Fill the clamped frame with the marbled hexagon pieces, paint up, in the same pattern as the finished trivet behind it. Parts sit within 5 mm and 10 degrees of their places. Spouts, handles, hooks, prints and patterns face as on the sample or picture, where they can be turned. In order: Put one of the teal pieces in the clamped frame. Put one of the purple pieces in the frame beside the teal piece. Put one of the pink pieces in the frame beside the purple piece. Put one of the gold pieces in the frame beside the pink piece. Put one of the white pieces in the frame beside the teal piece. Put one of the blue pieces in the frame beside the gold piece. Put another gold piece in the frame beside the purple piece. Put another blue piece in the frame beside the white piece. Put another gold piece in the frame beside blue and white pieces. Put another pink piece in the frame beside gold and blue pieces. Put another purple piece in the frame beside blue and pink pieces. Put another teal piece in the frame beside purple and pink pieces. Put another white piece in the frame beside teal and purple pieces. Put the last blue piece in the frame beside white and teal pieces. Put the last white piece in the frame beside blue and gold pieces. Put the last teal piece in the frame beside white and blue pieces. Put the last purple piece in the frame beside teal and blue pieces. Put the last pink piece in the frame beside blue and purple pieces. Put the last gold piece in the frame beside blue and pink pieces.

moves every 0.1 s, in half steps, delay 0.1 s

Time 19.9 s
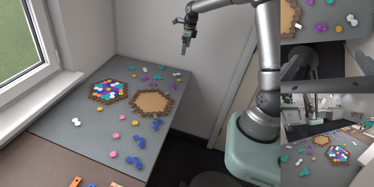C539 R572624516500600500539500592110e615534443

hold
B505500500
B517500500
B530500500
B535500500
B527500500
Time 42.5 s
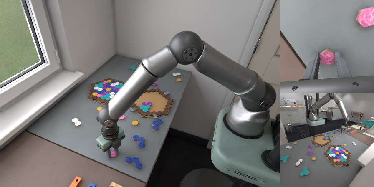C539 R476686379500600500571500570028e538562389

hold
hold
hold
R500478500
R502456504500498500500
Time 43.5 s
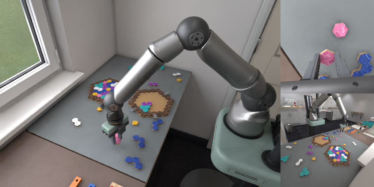C539 R481677394500600500566500575028e543554397

R535498605500486497500
R536500606501488499500
R536502606500488500500
R536500603500486500500
R535500605500486500500
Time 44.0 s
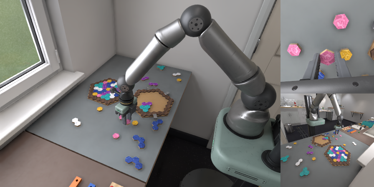C539 R491677423500600500556500583028e549550415

R536500606500486500500
R536500606500486500500
R535504605500486500500
R533508600501486499500
R528516582501490499500
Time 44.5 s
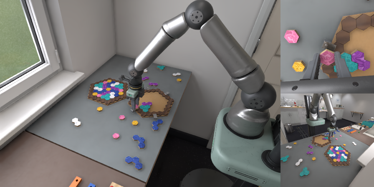C539 R501678452500600500544500590028e556550432

R520520556501494501500
R508514526501496501500
R502504507
hold
hold
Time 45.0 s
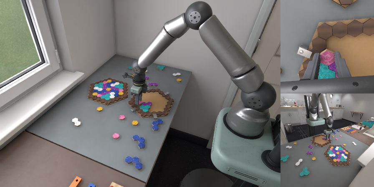C539 R504681462500600500539500592028e558553440

hold
R500504500
R500508500
R500510500
R500508500
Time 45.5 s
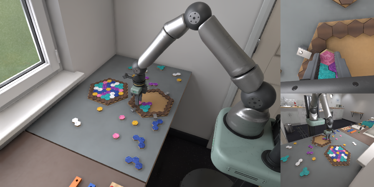C539 R504682462500600500539500592028e558553440

R503504500
R506502500
R503504500
R500508500
R499510499
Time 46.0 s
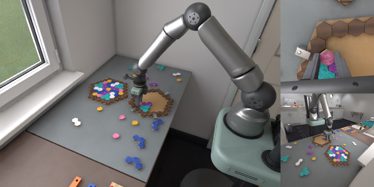C539 R505683462500600500539500592028e557554440

R499508499
R499504499
hold
hold
R500500500500500500510
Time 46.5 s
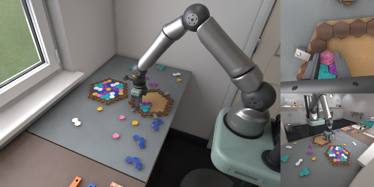C539 R505685462500600500539500592028e556555441

R500500500500500500506
hold
hold
hold
hold
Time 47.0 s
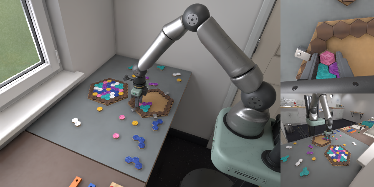C539 R505685462500600500539500592034e556555440

R500486500
R496472499500500500507
R473470494500502500500
R444478490500504500500
R420486487499506499500
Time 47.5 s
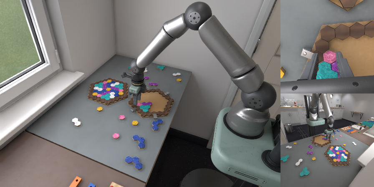C539 R502680461500600500540500592034e557553439

R409492485500508500500
R402498484500510500500
R402500484500508500500
R402500484499508501500
R402500484500508503500
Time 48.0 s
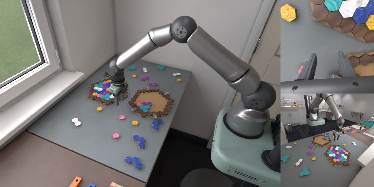C539 R477678457501600500546500589041e545564435

R402504484501508501500
R404510483500508500500
R424516488500506500500
R449518494501504501500
R473512497
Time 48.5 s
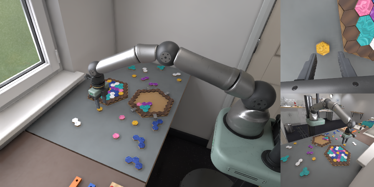C539 R451680453501600500553500585041e532587430

hold
hold
hold
R500508500499504501500
R499516501500508500500
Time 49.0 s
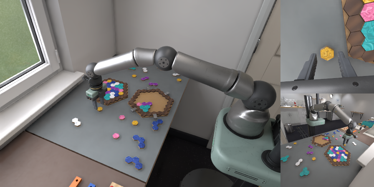C539 R449682452500600500554500584041e531592429

R499522501500506500500
R500520500
R503512500
R500504500
hold
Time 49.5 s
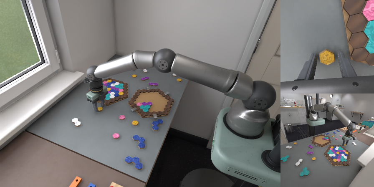C539 R449686452500600500557500582041e530595429

R500500500500500500478
hold
hold
hold
hold
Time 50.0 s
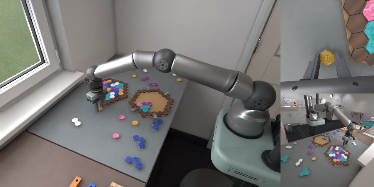C539 R449686452500600500557500582028e530595429

hold
R500478500
R504458501500502500500
R524458509500512500500
R550472516500524500500
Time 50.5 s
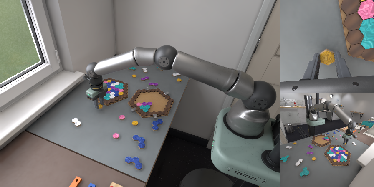C539 R450680453500600500558500581028e531591429

R573482523500534500500
R585490526499540499500e543420518
R591496528499542499500
R592500530500542500500
R592500527501544499500
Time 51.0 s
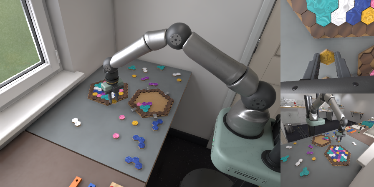C539 R471677460499600500583501556028e541570432

R591500528500544497500
R591504528499542499500
R588508528500540500500
R569514522500534500500
R546520515500522500500
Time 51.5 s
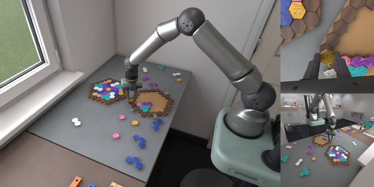C539 R496678467500600500598500519028e551557434

R523516507500510500500
R509506502
hold
hold
hold
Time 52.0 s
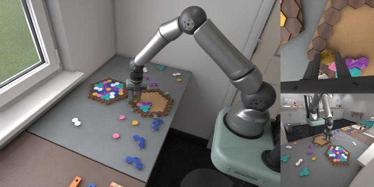C539 R500681469499600500599501512028e552556435

R499504499
R500508500500502500500
R500508500
R500506500
R501504499
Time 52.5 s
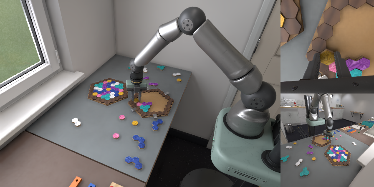C539 R500682469499600500599501512028e552556435

R504504498
R504504498
R501506501
R497508500
R496508499
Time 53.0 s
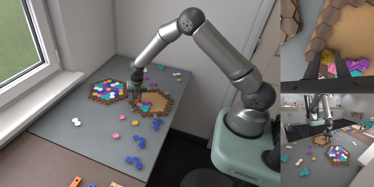C539 R501684469499600500599501512028e552557436

hold
R499502499
hold
hold
R500502500500500500510
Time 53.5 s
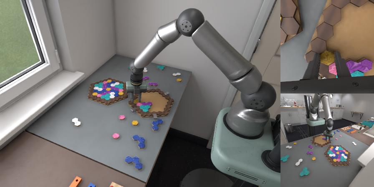C539 R500685468500600500599500512028e551558436

R500502500500500500506
hold
hold
hold
hold
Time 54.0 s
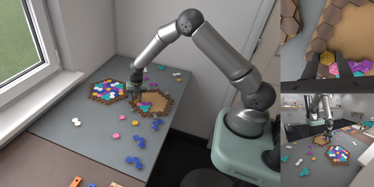C539 R500685468500600500599500512034e551558436

R500484500
R496470499500498500507
R474470484501488499500
R448478469504478498500
R426486454507468501500
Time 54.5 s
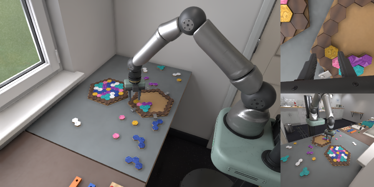C539 R496679466500600501598500518041e551556434

R414492449506462503500
R408498444506460503500
R405500444507458504500
R407500442507458504500
R407500445506460505500
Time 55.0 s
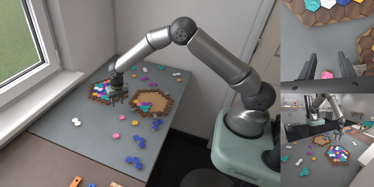C539 R472678451496600507585500552041e543562425

R407500442506460505500
R405500441506460505500
R407500442505460507500
R405500444505458507500
R405502444505458507500
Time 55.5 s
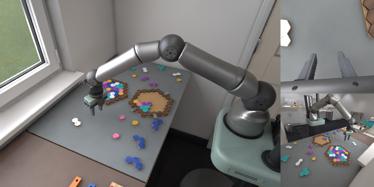C539 R446678435488599509559500581041e533576418

R408508444505462507500
R427514455502470507500
R450518468500478506500
R474510487
hold
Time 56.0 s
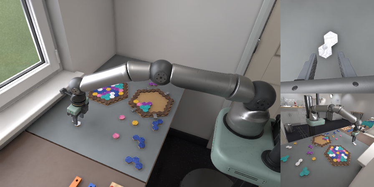C539 R427681423482598506533500594041e525598412

hold
R500500500
R500502500
R500508500
R499516499
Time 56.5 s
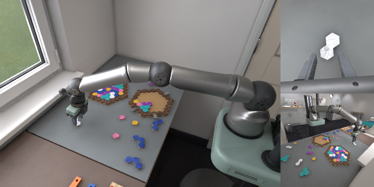C539 R427681423481598506534500594041e525600411

R499522499
R500522500
R500514500
hold
hold
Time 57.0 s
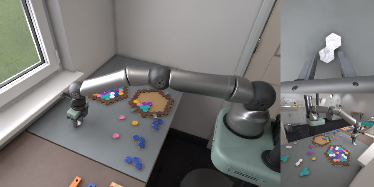C539 R427686423481598506534500594041e525604411

R500498500500498500478
hold
hold
hold
hold
